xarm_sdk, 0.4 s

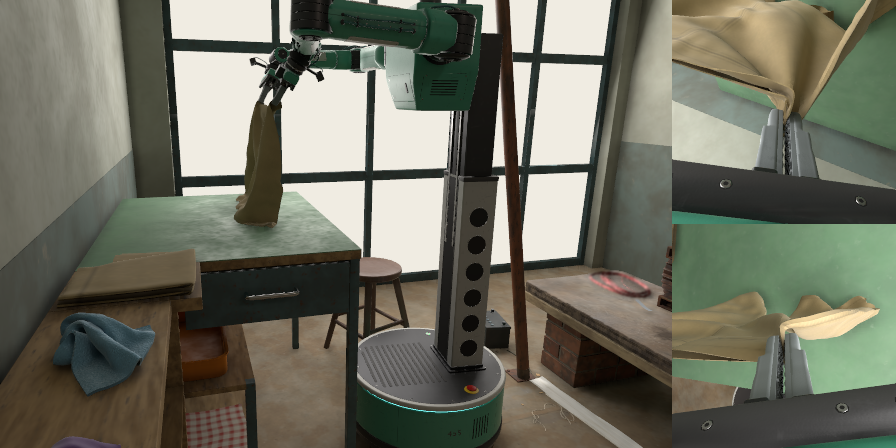R 574 -467 1214, 39 41 -82, 27 -91 -32, 3. L 535 -128 1216, 47 -33 -82, 8 94 -33, 3. Base. Camera 633 1587 1225, -17 -95 -25, -98 17 1
right.set_servo_cartesian([574.2, -467.2, 1214.3, -158.6, -27.8, 6.5])
right.set_gripper_position(26)
left.set_servo_cartesian([535.3, -127.8, 1215.8, -157.9, 27.8, -174.0])
left.set_gripper_position(26)
base.move(0.0, 0.0, 0.0)

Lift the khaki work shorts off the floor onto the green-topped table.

right.set_servo_cartesian([574.5, -467.3, 1214.6, -158.6, -27.8, 6.4])
right.set_gripper_position(0)
left.set_servo_cartesian([535.9, -125.0, 1216.1, -158.0, 27.9, -173.9])
left.set_gripper_position(0)
base.move(-0.1, 0.0, 0.0)
